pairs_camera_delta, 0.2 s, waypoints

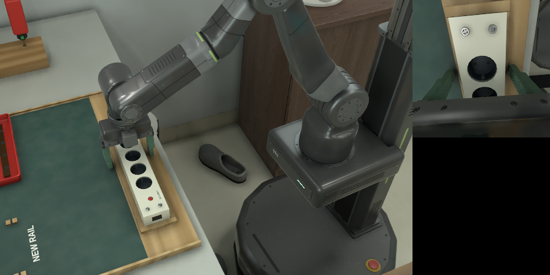R -185 46 1196, 0 71 71, 92 -27 27, 92. Camera 910, 0 -71 -71

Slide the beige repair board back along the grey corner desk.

position x=+0 y=-18 z=-19 grip=-1
